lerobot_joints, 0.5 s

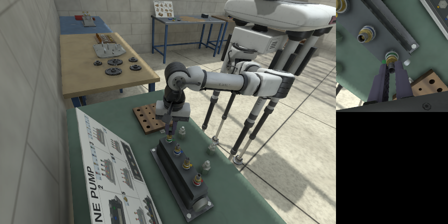R joints -56 103 86 84 77 95 98, 792 131 167, 0 0 -100, 80 -60 0, 11. Torso joints 584. Base. Camera 1063 439 596, -49 -60 -64, -81 58 8
{"j1.pos": -56.4, "j2.pos": 103.4, "j3.pos": 86.1, "j4.pos": 84.0, "j5.pos": 77.0, "j6.pos": 95.4, "j7.pos": 98.3, "grip.pos": 10, "t1.pos": 583.7, "forward.pos": 0.0, "left.pos": 0.0, "turn_left.pos": 0.0}

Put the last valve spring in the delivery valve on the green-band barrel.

{"j1.pos": -56.6, "j2.pos": 102.8, "j3.pos": 86.6, "j4.pos": 84.5, "j5.pos": 77.5, "j6.pos": 94.7, "j7.pos": 98.0, "grip.pos": 45, "t1.pos": 583.7, "forward.pos": 0.0, "left.pos": 0.0, "turn_left.pos": 0.0}
